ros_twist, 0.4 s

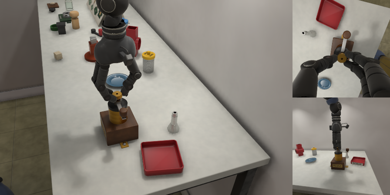R 682 -482 159, 0 0 -100, -100 8 0, 18, tips 0 -22 175, 15 19 177, -15 18 177. Base. Camera 408 -1071 618, 43 68 -59, 85 -53 2

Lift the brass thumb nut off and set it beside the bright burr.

twist: {linear: {x: -0.002, y: 0.005, z: 0.002}, angular: {x: 0.00, y: 0.00, z: 1.86}}
gripper: {position: 0.003}
thumb: {thumb_x: 0.000, thumb_y: -0.007, thumb_z: 0.003}
index: {index_x: 0.000, index_y: 0.000, index_z: 0.000}
middle: {middle_x: 0.000, middle_y: 0.003, middle_z: 0.000}
cmd_vel: {linear: {x: 0.000, y: 0.000}, angular: {z: 0.000}}
